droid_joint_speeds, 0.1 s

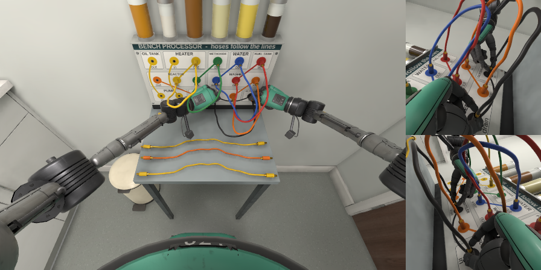R joints 53 40 -70 48 -6 47 29, 646 -211 90, 70 38 -60, 5 82 57, 4, tips 15 33 124, 16 61 125, 6 44 72, -10 40 64, -21 39 57. L joints 45 14 -54 55 -41 21 44, 645 -47 90, 70 -37 -61, -6 82 -57, 3, tips 15 -33 124, 16 -60 125, 6 -43 70, -10 -41 63, -22 -40 56. Torso joints 311. Base. Head 0 50. Camera 103 0 578, 59 0 -80, 0 -100 0

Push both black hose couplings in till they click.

[0.00, -0.01, 0.00, -0.02, 0.00, 0.01, 0.00, 0.87, 0.000, 0.000, 0.000, 0.000, 0.000, 0.000, 0.000, 0.000, 0.000, 0.001, 0.001, 0.012, -0.003, -0.005, 0.011, -0.01, 0.00, 0.01, -0.01, 0.00, 0.01, -0.01, 0.87, 0.000, 0.000, 0.000, 0.000, 0.000, 0.000, 0.000, 0.000, 0.000, 0.001, 0.005, 0.017, 0.000, 0.000, 0.000, 0.000, -0.004, 0.000, 0.00, 0.00, 0.00]
